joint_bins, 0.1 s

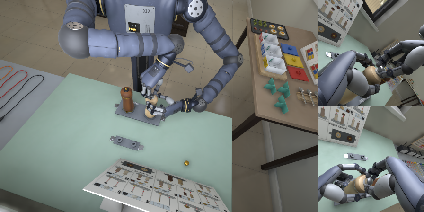R joints 95 -8 -98 104 80 -115 159, 380 63 186, 0 0 -100, 65 -76 0, 15, tips 15 30 124, 24 60 125, 6 61 125, -10 43 56, -22 42 51. L joints 22 53 -53 104 154 -42 -19, 382 66 150, -50 -87 0, -87 50 0, 46, tips 15 -15 124, 24 -76 125, 6 -77 125, -10 -43 56, -22 -42 51. Torso joints 768. Base. Camera 788 42 711, -55 8 -83, 1 100 9

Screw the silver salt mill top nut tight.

128 128 128 129 127 128 127 54 128 128 128 128 128 128 128 128 128 128 128 128 128 128 128 128 128 128 128 128 128 128 84 128 128 128 128 128 128 128 128 128 128 128 128 128 128 128 128 128 128 128
